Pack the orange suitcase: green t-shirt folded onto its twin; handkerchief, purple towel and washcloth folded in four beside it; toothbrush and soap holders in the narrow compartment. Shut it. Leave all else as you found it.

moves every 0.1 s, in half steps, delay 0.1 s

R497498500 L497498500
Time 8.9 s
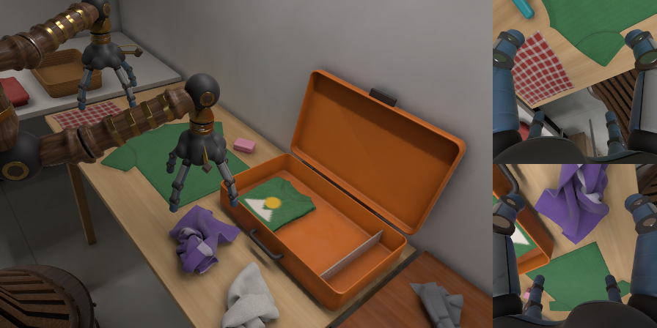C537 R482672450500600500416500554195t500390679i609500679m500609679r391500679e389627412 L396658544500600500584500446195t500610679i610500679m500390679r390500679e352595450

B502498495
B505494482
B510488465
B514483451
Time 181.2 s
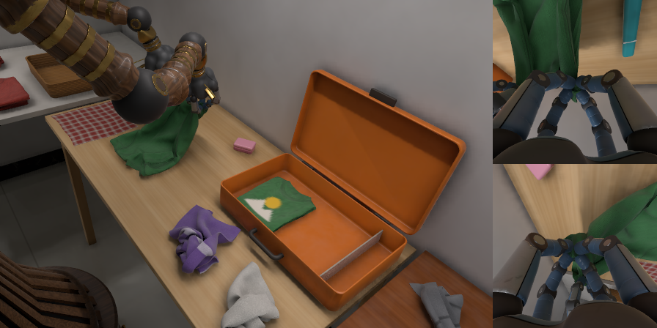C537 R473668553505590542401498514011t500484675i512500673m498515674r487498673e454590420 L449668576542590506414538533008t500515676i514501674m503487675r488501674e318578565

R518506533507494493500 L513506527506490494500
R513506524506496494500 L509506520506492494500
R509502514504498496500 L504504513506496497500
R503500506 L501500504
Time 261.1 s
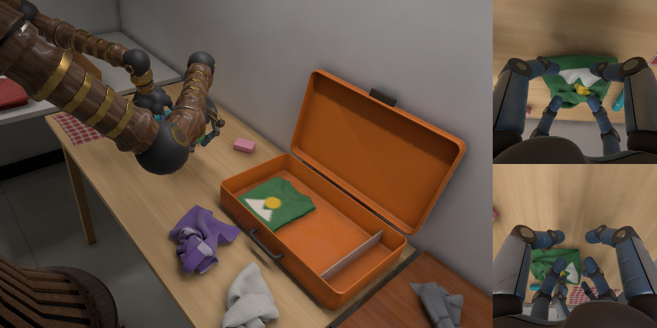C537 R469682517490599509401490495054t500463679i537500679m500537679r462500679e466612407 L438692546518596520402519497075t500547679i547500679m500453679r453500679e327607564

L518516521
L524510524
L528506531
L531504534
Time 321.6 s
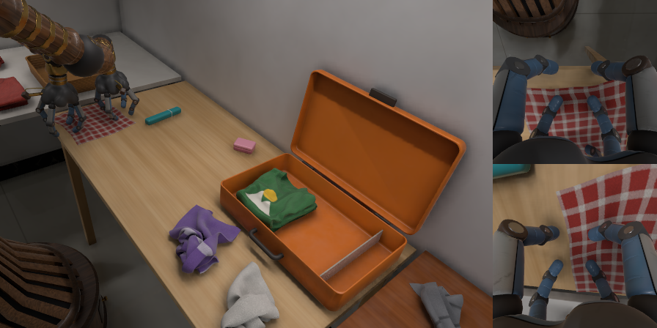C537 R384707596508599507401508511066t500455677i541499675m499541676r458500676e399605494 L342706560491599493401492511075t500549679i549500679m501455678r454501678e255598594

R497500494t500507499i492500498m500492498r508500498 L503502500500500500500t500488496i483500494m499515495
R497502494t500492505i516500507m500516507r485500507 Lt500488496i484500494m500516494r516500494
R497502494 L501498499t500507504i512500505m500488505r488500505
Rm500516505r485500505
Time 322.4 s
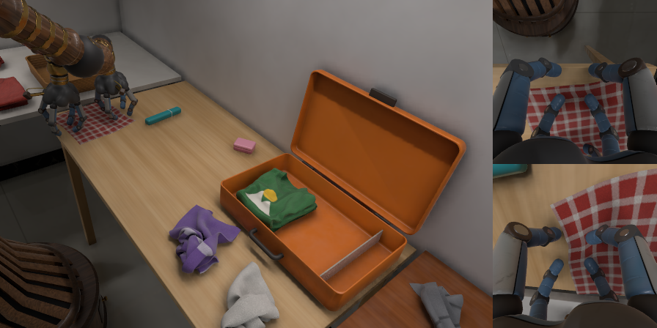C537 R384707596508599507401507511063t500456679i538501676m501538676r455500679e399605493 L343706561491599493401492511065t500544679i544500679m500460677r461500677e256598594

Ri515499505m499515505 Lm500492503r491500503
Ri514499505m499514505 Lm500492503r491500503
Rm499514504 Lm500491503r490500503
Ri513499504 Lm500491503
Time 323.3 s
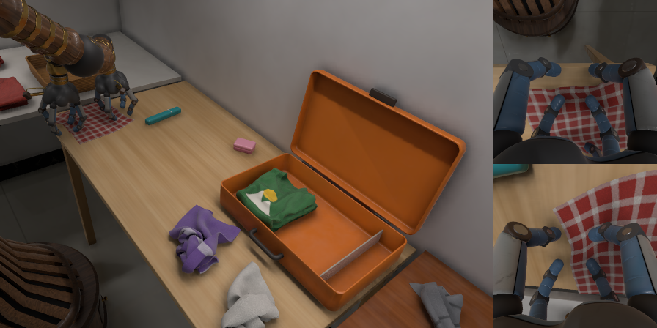C537 R384706596508599507401507511068t500456679i543501678m501543678r455500679e399605494 L343706561492599494401492511067t500544679i544500679m499458678r457499678e256598594

R513506496 Lr495502503
R516506496i507497503 L499502499m501493502r494502503
R517506494m498504502
R516506496i506495502
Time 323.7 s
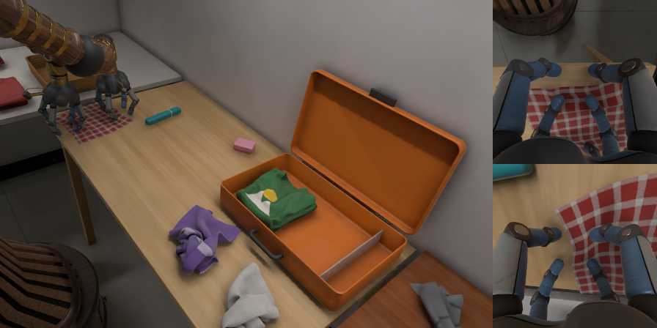C537 R386706596507600507401507511070t500456679i544503679m501546679r456500679e400605493 L342706561492599494401492511067t500544679i544500679m499457678r458499679e256598594

R516504496m497503501 Lm502493502r493503502
R517504497i505494502m497502501
R514504497
R514502497m497501501 Lr492503502
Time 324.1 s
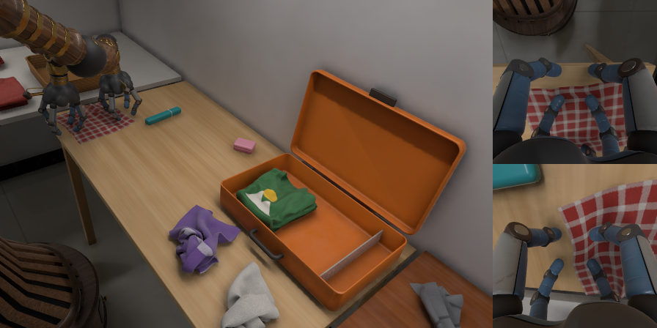C537 R389706596507599507401507511070t500456679i544502679m501546680r456500679e401605493 L343706561492599494401492511067t500544679i544500679m499457678r457499679e256598594

R516502499i505495501 Lr492504502
R513502499 Lm502492502
R508504497m499500500
Ri503497501 Lm503493503
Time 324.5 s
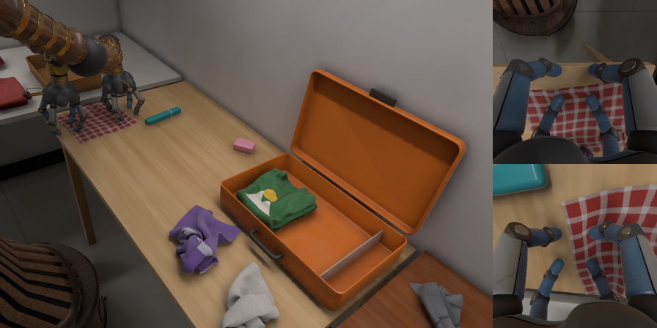C537 R391706596508599507401507511070t500456679i546499680m499546680r456500679e402604493 L343706561492599494401492511067t500544679i544500679m499457679r456500679e256598594

Ri502497500m499499499
Ri501497500
L500506497r496501501
R503500497t500499500i502498501m500501500r499500500 L500504497t500501500i501500500m503492502r495500501
R501490499 L499494496
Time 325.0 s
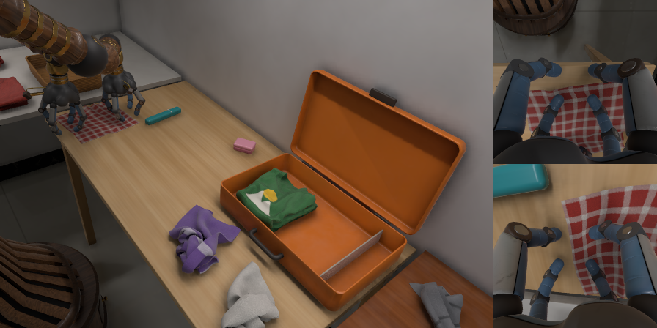C537 R391706596508599506401507511068t500456679i546499679m499544679r456500679e402604493 L343706561492599494401493511068t500544679i544500679m500456679r454502679e256598594

R501478499 L499482496r496499501
R501472499i499502500m501500500 L500476497m500498500r502498500
R501476499t500497500i500503499m501502500r497500500 L499476496t500503500i503500500m498502498r502498499
R500486500t500492500i506503499m501508500r492500500 L496486496t500509500i509500500m498498498r496499499
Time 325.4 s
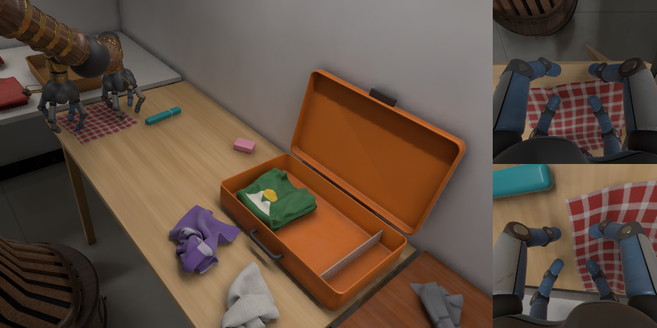C537 R392702596508599507401508511070t500455679i547497680m499545679r455500679e404605492 L343703561491599494401492511076t500544679i544500679m503449681r450501680e256597595

R500494500t500487500i512501499m501513500r487500500 Lt500514500i514500500m498491499r490500499
R501498501t500484500i516500500m500517500r483500500 L496500496t500516500i517500500m499485499r485500499
R503498503t500483500i518500500m500518500r482500500 L496500496t500517500i518500500m499483500r483500500
R503498503t500483500i518500500m500518500r482500500 L496500496t500517500i518500500m500482500r482500500
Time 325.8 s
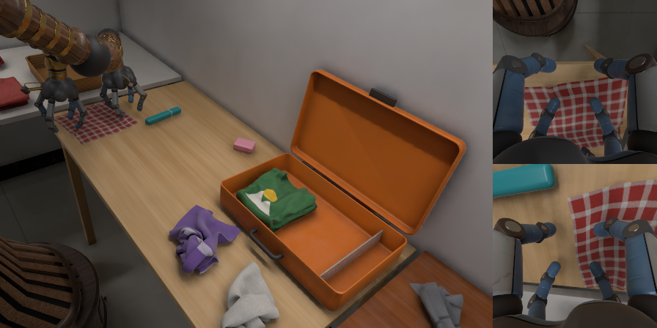C537 R392701597508599507401508511095t500442679i557500679m500557679r443500679e404604492 L342701561491599494401492511097t500558679i557500679m500442679r443500679e255596595

R503498503t500482500i518500500m500518500r482500500 L494500494t500517500i518500500m500482500r481500500
R504500504t500482500i518500500m500518500r481500500 L494498494t500517500i518500500m500482500r481500500
R503500506t500483500i518500500m500518500r481500500 L496498496t500517500i518500500m500482500r481500500
R501498504t500485500i516500500m500516500r484500500 L496500496t500515500i515500500m500485500r485500500
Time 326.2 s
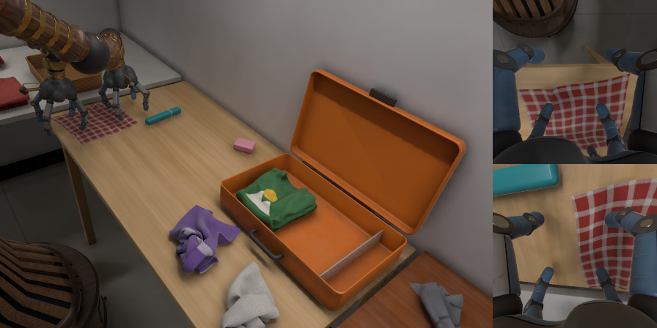C537 R393701599508599507401508511140t500419679i579500679m500579679r421500679e403603494 L341701560491599494401492511140t500580679i579500679m500421679r420500679e254596595

R503498503m500510499 L494500494r491500499
R504498504 L494498494
R503498506 L497498494m500498499
R503498503t500500499 L496500493
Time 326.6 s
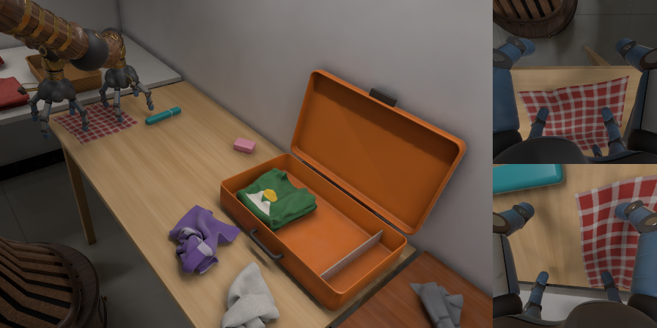C537 R394701600508599507401508511170t500405679i594500679m500594679r406500679e402601496 L340701560491599494401492511169t500595679i594500679m500406679r406500679e253596595

R503498503 L494500494
R503498503 L494498494
R501498504 L494498494499500499500
R503498506 L494500494
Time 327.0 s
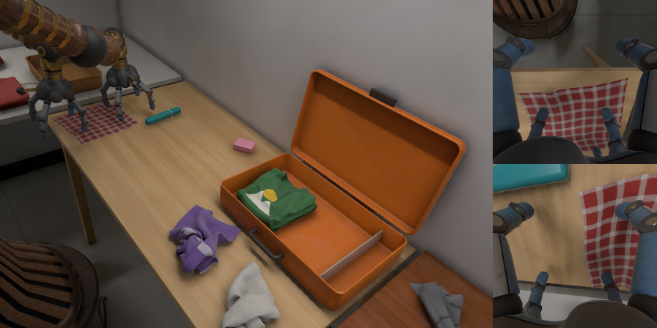C537 R394701602508599507401508511170t500405679i595500679m500595679r405500679e401600497 L339701559491599494401492511170t500595679i594500679m500405679r405500679e253596595

R504496504
R503496503 L497498494
R503498503 L496498493
R503498503 L494500494
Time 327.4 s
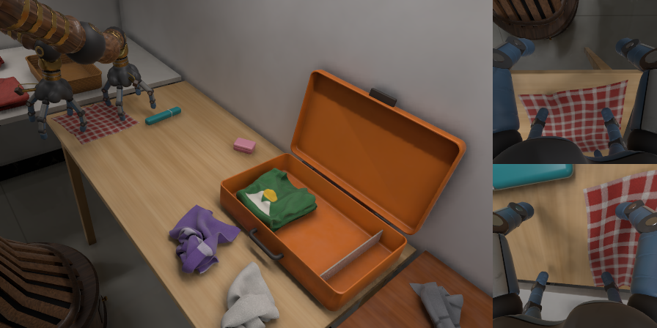C537 R395701603508599507401508511170t500405678i595500679m500595679r405500679e399598499 L338701558492599493401493511171t500595679i594500679m500405679r405500679e251596594

R501498504 L496500496
R503498503 L494498494
R503498503 L496498493
R503498503 L496500493
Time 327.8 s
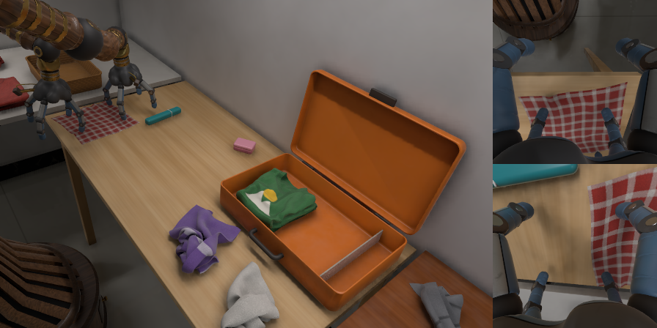C537 R396701605508599507401508511170t500405678i595500679m500595679r405500679e397597501 L337701558492599493401493511171t500595679i594500679m500405679r405500679e250595594

R503496503 L494500494
R504496504 L496498496
R503496503 L496498496
R501498501 L496500496
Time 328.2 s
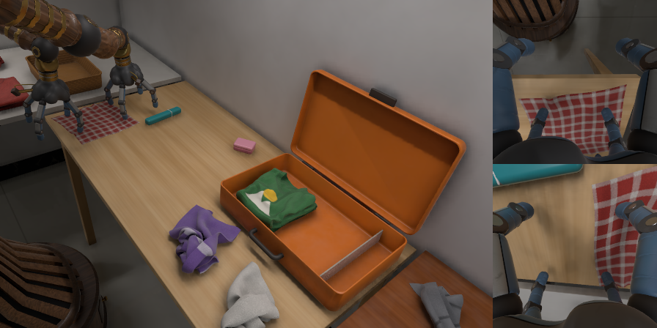C537 R397701607508599507401508511170t500405678i595500679m500595679r405500679e395595504 L336701557492599493401493511171t500595679i594500679m500405679r405500679e250595594

R500498500
R501498499 L499498496
hold
hold
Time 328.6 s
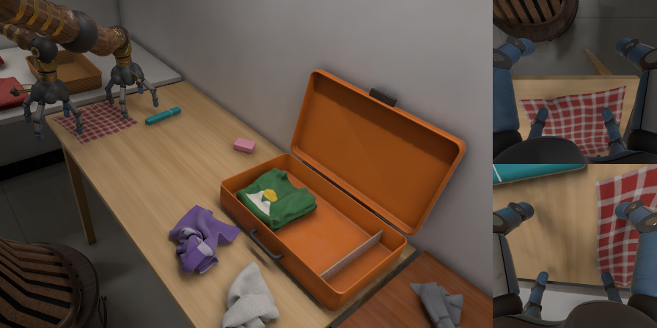C537 R397702608508599507401508511170t500405678i595500679m500595679r405500679e393593505 L335702556492599493401493511171t500595679i594500679m500405679r405500679e249595594

hold
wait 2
R500496494
hold
hold
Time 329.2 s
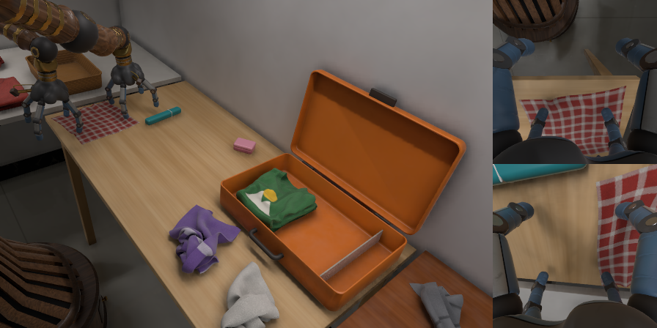C537 R397701608508599507401508511170t500405678i595500679m500595679r405500679e394593505 L335702556492599493401493511171t500595679i594500679m500405679r405500679e249595594

hold
R494496497500498500500 L503498492500498500500
R490496499500494500500 L506500486500494500500
R486498500500490500500 L508502483500490500500
R484502501501488499500 L510502484500488500500
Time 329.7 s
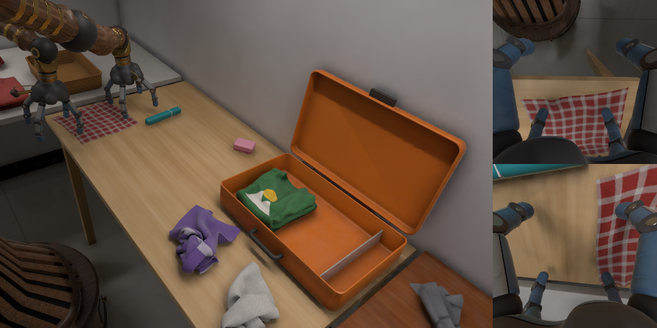C537 R396702608508599507401508508170t500405678i595500679m500595679r405500679e393593505 L336702555492599492401493508171t500595679i594500679m500405679r405500679e250596593

R489502500501486499500 L507504487501486501500
R494504497500488500500 L504508490501488501500
R497510497500494500500 L500514494500494500500
R497514497 L500516497
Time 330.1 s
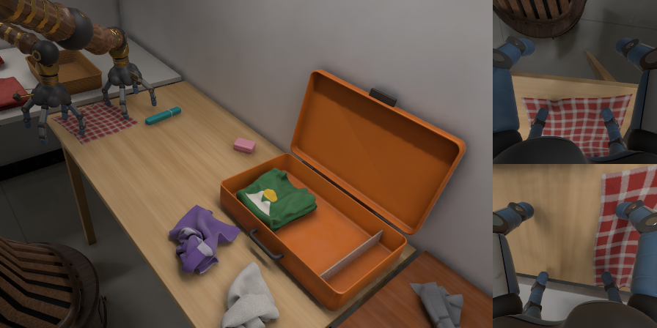C537 R394703609508599508400508499170t500405678i595500679m500595679r405500679e390592507 L338703552492599492400492499171t500595679i594500679m500405679r405500679e250600590

R499508496 L500510497
hold
R500500492
hold
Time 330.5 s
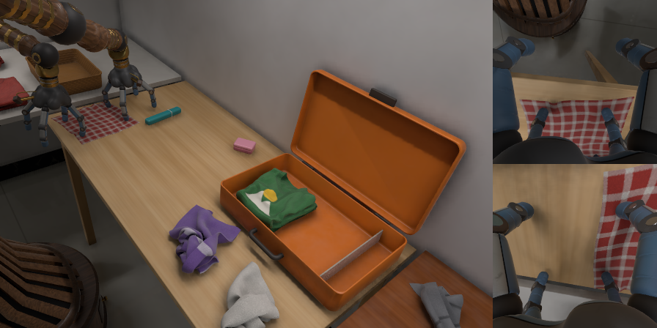C537 R394705610508599508400508498170t500405678i595500679m500595679r405500679e385590509 L338705553493599492400493498170t500595679i594500679m500405678r405501678e250601589

Lm500500501r500499501
R500500494i500501499
R500502494 L497504497499500501500
Rm500500501
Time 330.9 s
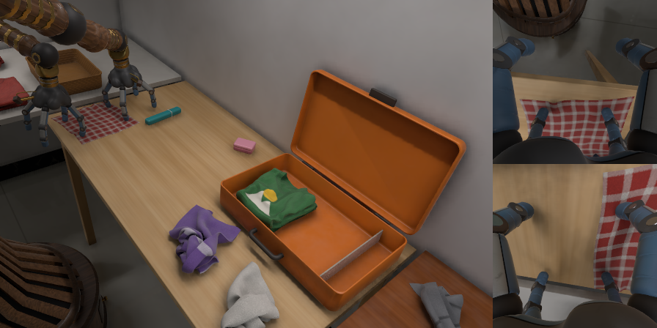C537 R394705609508599507400508499171t500405678i595500679m500595678r405500679e385590509 L338705553493599493400493498170t500595679i594500679m500405679r406501679e250601589

R500504494 Lr499499500
L500504497r499499500
Rm500499501
Ri500500501 L500506497
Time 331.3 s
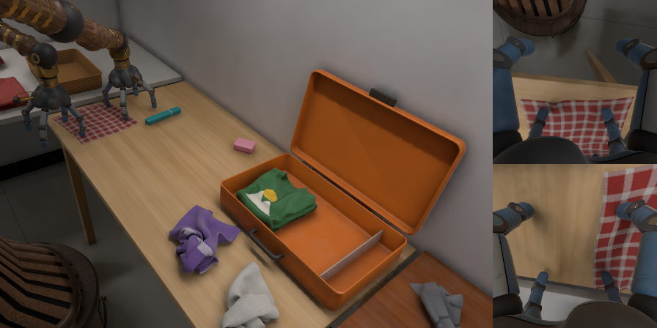C537 R394705610506600507400507498170t500405678i595500678m500595679r405500679e383589510 L338705552493600493400493498170t500595679i594500679m500405679r406500679e250601589

hold
Ri499500501 Lr499498500
Rm501500500 Lm499499500
Rt500502501i498500501m501498500r502500500 L499504499t500497500i499500500m500502500r502499500
R499504493t500503501i496500501m500497501r503500501 L500504500t500496501i496500501m500505501r505499501
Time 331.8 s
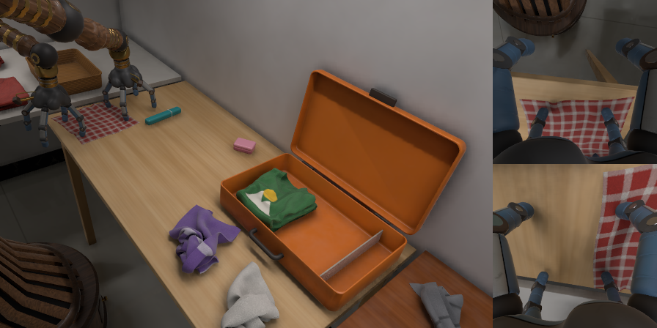C537 R394705609507600507400507498170t500405678i595500679m500595679r405500679e383589511 L338705552494600493400494498170t500595679i594500679m500405679r405500679e249601589

R497504492t500508501i488500501m500489501r511500501 Lt500490501i487500502m500514502r514500502
R497506492t500516501i476501502m501478502r522500502 L501506499t500483501i475500501m499526502r525499502
R499506490t500517501i473501501m501474501r524500501 L501506499t500483500i474500500m499528501r528499501
R499506490t500520499i467501499m501467499r528500498 L501506499t500481498i473500497m499532498r533499498
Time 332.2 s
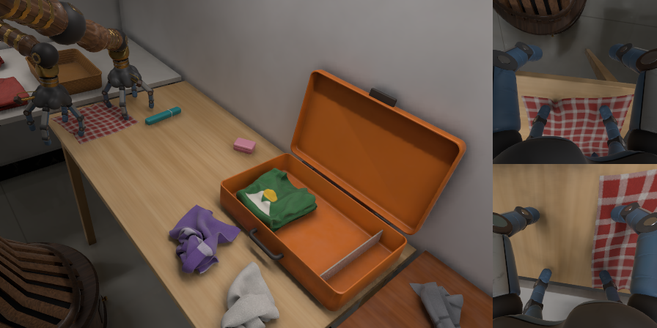C537 R393705609507600507400507498147t500418680i584500680m499584680r421500681e385590510 L338705553494600494400494498143t500581680i576500681m501418680r418501680e250601589

R499506493i477500498m501477498r517500497 L501506499t500509498i515500498m500490498r491499498
R500506494t500487499i515498499m500516499r481500499 L500506497t500514499i522500499m501483498r479500498
R500504494t500489500i517497499m499519499r481500500 L499504499t500506500i514500500m502487499r482501499
R500504492t500487500i525499499m499528499r480500500 L500506500t500501500i505500499m501488498r484501498
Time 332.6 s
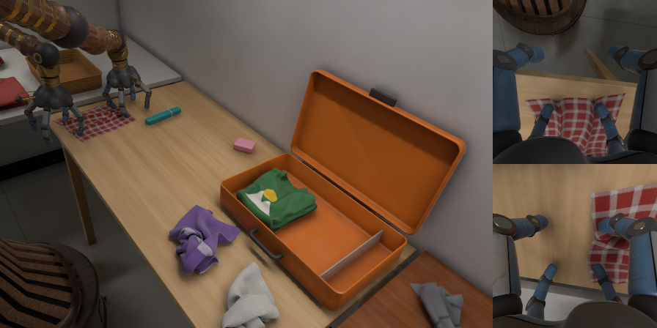C537 R392705608507599507400507499127t500423680i570500680m501570679r429500680e387592508 L339705554494600493400493498146t500584679i581500680m500419679r420500679e250601589

R497506492501498499500t500501499i511500498m500514498r497500498 L501506501499500501500t500499500i500500499r491500499
R496506490t500499499i510500499m500513498r497500499 L503504503
R496506490t500502500i501501500m500501500r501500500 L503504503t500498500i499500500m500502501r502500501
R497506492i497501501m500494501 Lt500495500i495500501m500509502r508499502
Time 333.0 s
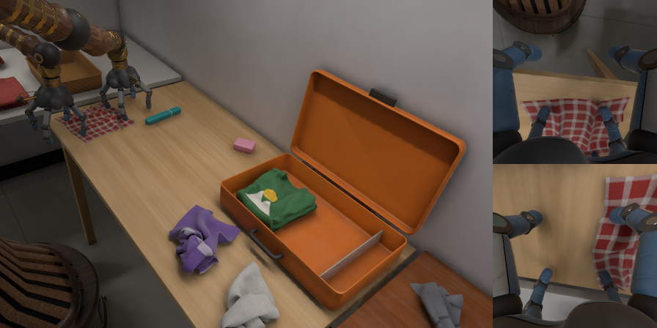C537 R392705608507600507400507498151t500419679i585499678m499589677r419500679e388593507 L340706554494600493400493498151t500582679i582500679m501412677r412501677e251601589

R497506492t500503500i495501501m501494501r503500500 L501506501t500490500i487500501m499517502r516499502
R496506490501502499500i494502501m501492501 L501506501t500484499i477500499m499528500r528498500
Ri493502501m501492501r504500500 L501506499t500484499i477500498m498529499r529498499
R497506492i494502501m501492501 L500506497t500481497i474500495m499530496r531499496
